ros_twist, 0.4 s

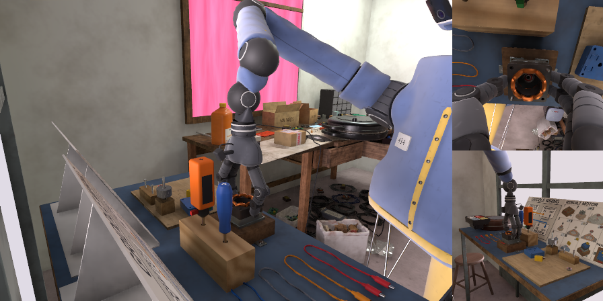R 600 2 85, 0 0 -100, 54 -84 0, 72, tips 0 -46 175, 15 49 178, -15 49 178. Base. Camera 686 665 401, -6 -96 -26, -100 7 0

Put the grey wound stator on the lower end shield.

twist: {linear: {x: 0.000, y: 0.000, z: 0.000}, angular: {x: 0.00, y: 0.00, z: 0.00}}
gripper: {position: 0.084}
thumb: {thumb_x: 0.000, thumb_y: -0.045, thumb_z: 0.006}
index: {index_x: 0.000, index_y: 0.040, index_z: 0.003}
middle: {middle_x: 0.000, middle_y: 0.040, middle_z: 0.003}
cmd_vel: {linear: {x: 0.000, y: 0.000}, angular: {z: 0.000}}
